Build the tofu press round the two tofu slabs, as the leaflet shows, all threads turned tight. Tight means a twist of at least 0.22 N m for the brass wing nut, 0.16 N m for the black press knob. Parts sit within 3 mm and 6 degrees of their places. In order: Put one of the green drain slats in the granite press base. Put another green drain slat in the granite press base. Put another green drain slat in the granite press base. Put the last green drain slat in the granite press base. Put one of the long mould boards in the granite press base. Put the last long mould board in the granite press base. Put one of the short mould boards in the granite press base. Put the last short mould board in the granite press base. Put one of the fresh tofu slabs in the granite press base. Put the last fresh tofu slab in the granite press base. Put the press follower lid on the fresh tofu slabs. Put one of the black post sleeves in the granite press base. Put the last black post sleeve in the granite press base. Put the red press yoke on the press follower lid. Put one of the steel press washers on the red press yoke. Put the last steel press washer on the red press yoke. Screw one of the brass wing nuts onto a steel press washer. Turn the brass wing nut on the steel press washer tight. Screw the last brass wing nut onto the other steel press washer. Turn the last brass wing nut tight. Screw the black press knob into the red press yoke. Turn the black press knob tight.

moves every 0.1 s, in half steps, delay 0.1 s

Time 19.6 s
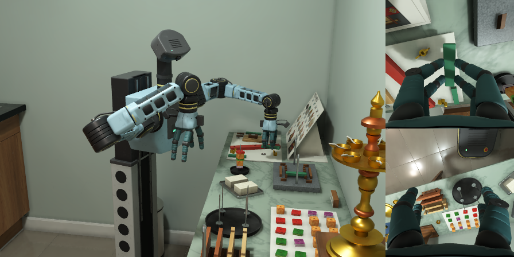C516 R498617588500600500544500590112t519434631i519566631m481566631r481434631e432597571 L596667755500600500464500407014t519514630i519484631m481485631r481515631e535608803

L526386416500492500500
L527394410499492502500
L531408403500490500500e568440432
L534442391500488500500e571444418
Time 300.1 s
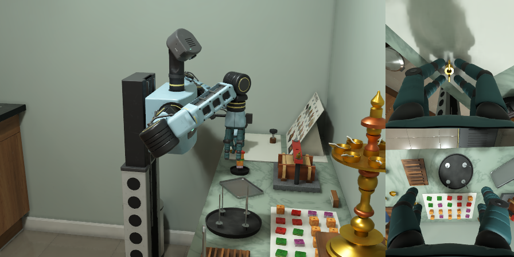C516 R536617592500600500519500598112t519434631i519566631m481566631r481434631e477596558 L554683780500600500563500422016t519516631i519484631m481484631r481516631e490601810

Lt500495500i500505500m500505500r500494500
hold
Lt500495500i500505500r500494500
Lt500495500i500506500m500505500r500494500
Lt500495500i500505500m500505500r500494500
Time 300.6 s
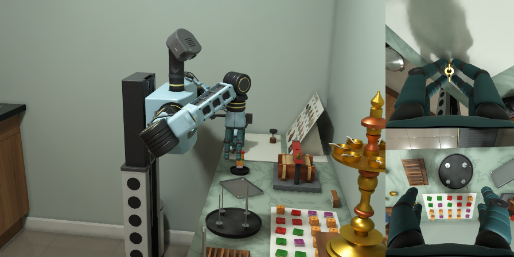C516 R536617592500600500519500598112t519434631i519566631m481566631r481434631e477596558 L554683780500600500563500422006t519511631i519489631m481488631r481510631e489601810

Lt500495500i500506500m500505500r500495500
Lt500495498i500508496m500507497r500492496
L497500501t500485492i500524486m500523487r500477486
Lt500477484i500536473m500535474r500465473
Lt500474482i500538469m500538470r500462469
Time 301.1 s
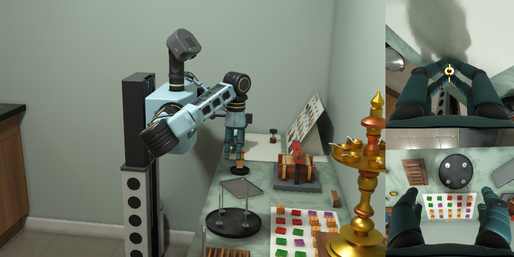C516 R536617592500600500519500598112t519434631i519566631m481566631r481434631e477596558 L554683780500600500563500422000t519507631i519492631m481492631r481507631e489601810

Lt500475483r500463470
Lt500476484m500537471
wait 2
L501472498500498500500e489506499
L506442494500492500500e488506498
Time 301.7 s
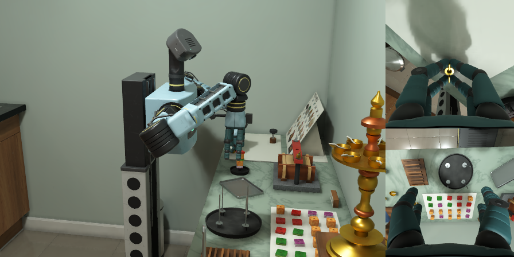C516 R536617592500600500519500598112t519434631i519566631m481566631r481434631e477596558 L554683780500600500563500422000t519506630i519493631m481492630r481506631e489601810

L525418480500474500500e511514501
L547412462500452500500
L567422446499432502500
L578434438499422502500
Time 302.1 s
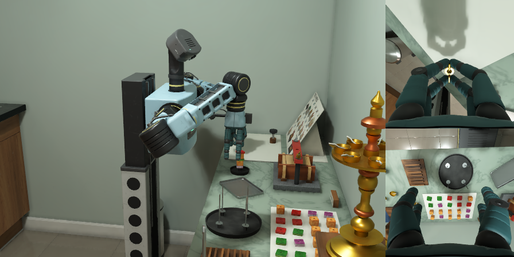C516 R536617592500600500519500598112t519434631i519566631m481566631r481434631e477596558 L559670776500600500576500435000t519506630i519493631m481492630r481506631e490603810

L583444434500416500500
L584448432500416500500
L581450433500416500500
L581450433498416499500
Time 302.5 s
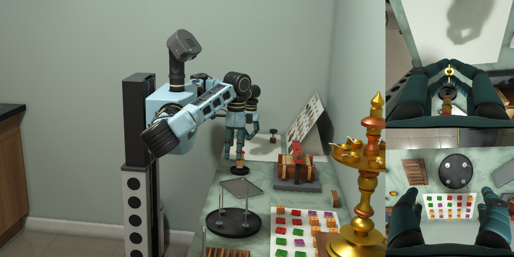C516 R536617592500600500519500598112t519434631i519566631m481566631r481434631e477596558 L574660765499600500598501478000t519506630i519493631m481492630r481506631e510604810

L581450433499416497500
L583450434501416498500
L581450433501416498500e602490449
L581450433500414500500e597484442
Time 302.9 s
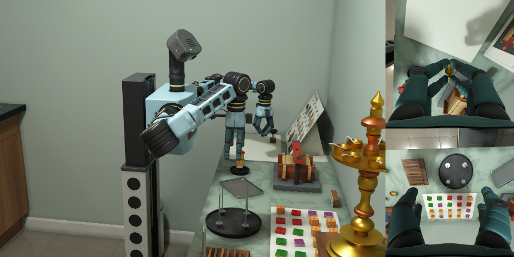C516 R536617592500600500519500598112t519434631i519566631m481566631r481434631e477596558 L588652754499600500596501527000t519506630i519493631m481492630r481506631e529605805

L581450433499414497500e589482440
L580452435501416498500e583480434
L580452435501416498500
L582456436501416498500
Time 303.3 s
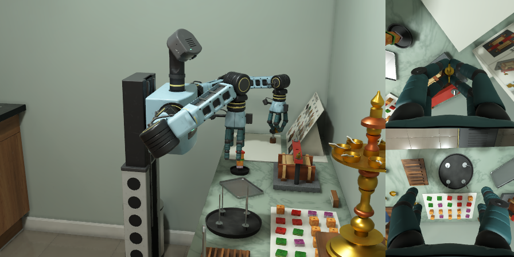C516 R536617592500600500519500598112t519434631i519566631m481566631r481434631e477596558 L603643742499600500571501570000t519506630i519493631m481492630r481506631e546602795

L579470437499418497500
L574488441499422497500
L558514454499440497500
L537534470499460497500
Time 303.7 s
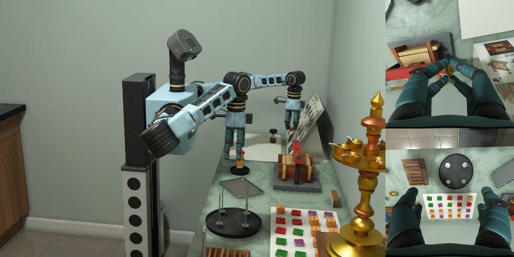C516 R536617592500600500519500598112t519434631i519566631m481566631r481434631e477596558 L617639732499600500531501595000t519506630i519493631m481492630r481506631e558599781

L517534486499480497500
L505522498
hold
hold
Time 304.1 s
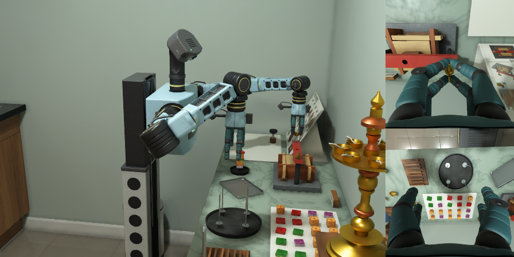C516 R536617592500600500519500598112t519434631i519566631m481566631r481434631e477597558 L620644729500600499518501598000t519506630i519493631m481492630r481506631e561600777

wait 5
Lt500477485m500537470
L496498503
hold
hold
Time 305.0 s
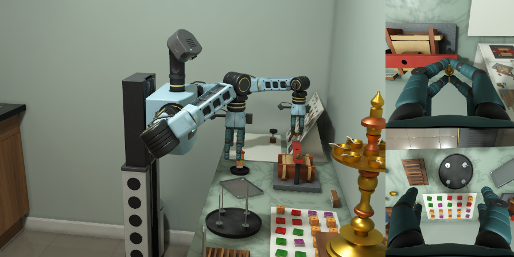C516 R536617592500600500519500598112t519434631i519566631m481566631r481434631e477596558 L620644729500600499518501598000t519506630i519493631m481493630r481506631e561601777

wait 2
L496502500
L494504499
L496508500
L497510501
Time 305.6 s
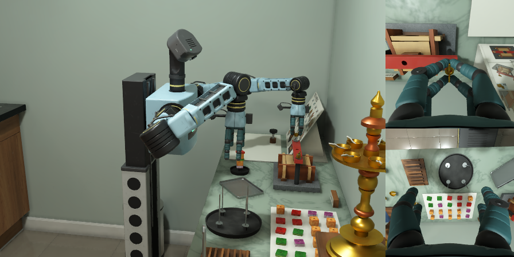C516 R536617592500600500519500598112t519434631i519566631m481566631r481434631e477596558 L620644729500600499518501598000t519506630i519493631m481493630r481506631e561601777

L497512501
L497512501
L497512501
L497514501
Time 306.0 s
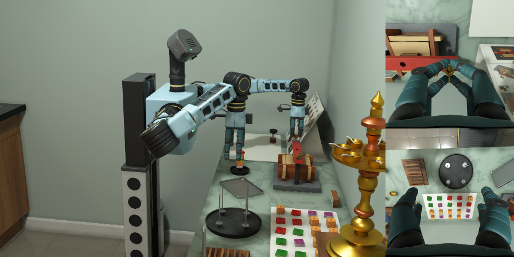C516 R536617592500600500519500598112t519434631i519566631m481566631r481434631e477596558 L620646729500600499518501598000t519506630i519493631m481493630r481506631e561601777

L496498503
hold
hold
hold
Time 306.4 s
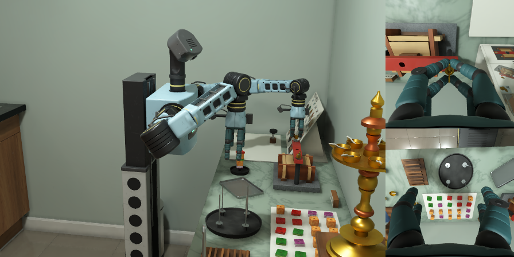C516 R536617592500600500519500598112t519434631i519566631m481566631r481434631e477597558 L620647729500600499518501598000t519506630i519493631m481493630r481506631e561602777

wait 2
L496498503
L496502503
L496504503
L496508503
L496510503
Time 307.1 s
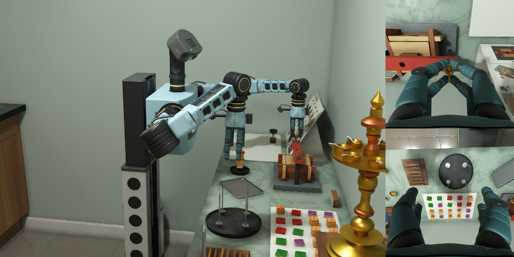C516 R536617592500600500519500598112t519434631i519566631m481566631r481434631e477597558 L620647729500600499518501598000t519506630i519493631m481493630r481506631e561602778

L496512503
hold
L496506503
hold
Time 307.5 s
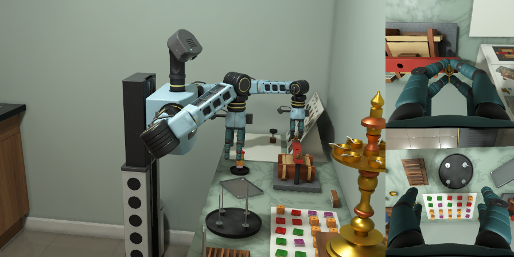C516 R536617592500600500519500598112t519434631i519566631m481566631r481434631e477597558 L620648729500600499518501598000t519506630i519493631m481493630r481506631e561602778

L496498503
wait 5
L495498502500522500500
L495498502500548500500
L495498502500584500500
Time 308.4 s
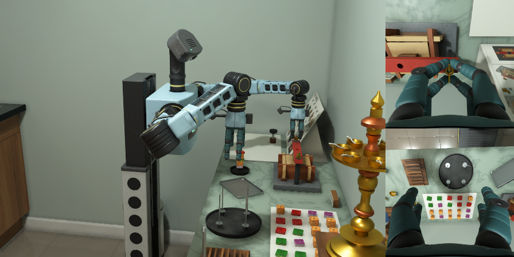C516 R536617592500600500519500598112t519434631i519566631m481566631r481434631e477597558 L620648729500600499521501598000t519506630i519493631m481493630r481506631e561602778

L495498502500612500500
L495498502501630498500
L493498501501636498500
L493498501501638498500
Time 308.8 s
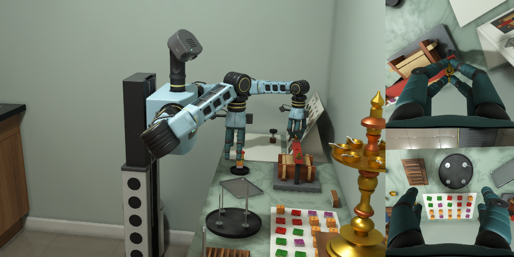C516 R536617592500600500519500598112t519434631i519566631m481566631r481434631e477597558 L620648729500600499571501571000t519506630i519493630m481493630r481506631e561603778

L493498501500638500500
L492498502500638500500
L490498501500638500500
L490498501500638500500
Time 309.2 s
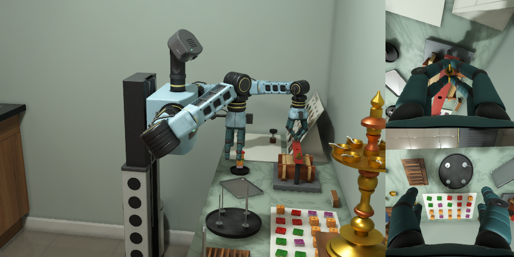C516 R536617592500600500519500598112t519434631i519566631m481566631r481434631e477597558 L620648729500600499600500498000t519507630i519494630m481493630r481506631e561603777

L490498501500638500500e497494501
L489498503500638500500
L489496503500638500500
L489496503500638500500
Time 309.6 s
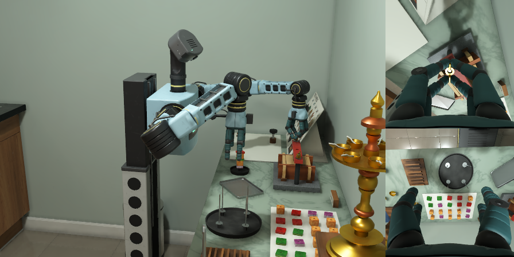C516 R536617592500600500519500598112t519434631i519566631m481566631r481434631e477597558 L620649728500600499567500426000t519507630i519494630m481493630r481507631e561603777

L489496503498636499500
L490496506498636499500
L490496506500638500500
L490496506501638498500
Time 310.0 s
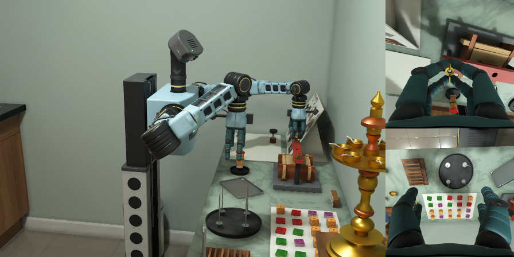C516 R536617592500600500519500598112t519434631i519566631m481566631r481434631e477597558 L620649728500600499494499400000t519507630i519494630m481493630r481506631e561603778

L490496506500638500500
L492496507498638499500
L492496507500638500500
L492496507500638500500e502494497
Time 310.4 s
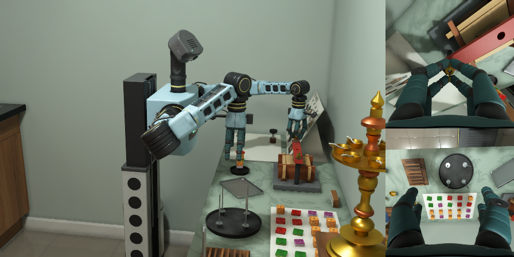C516 R536617591500600500519500598112t519434631i519566631m481566631r481434631e477597558 L620649728500600500423500436000t519507630i519493630m481493630r481506631e561603777

L493496508500638500500
L493496508498636499500
L493496508498630499500
L493496508500592500500t500477486i500537471m500537470r500463469
